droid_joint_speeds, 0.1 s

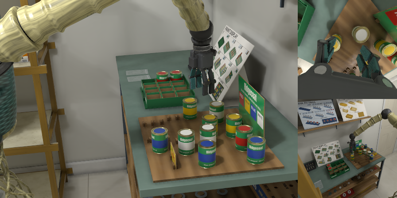R joints 123 34 30 91 -58 -54 41, 816 -314 1000, 1 0 -100, -16 -99 0, 71. Torso joints 734. Base. Camera -255 -1405 1574, 55 74 -37, 79 -61 -5

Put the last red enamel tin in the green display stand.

[0.16, 0.34, -0.20, 0.10, -0.09, 0.00, -0.04, 0.36, 0.004, 0.000, 0.000, 0.00]
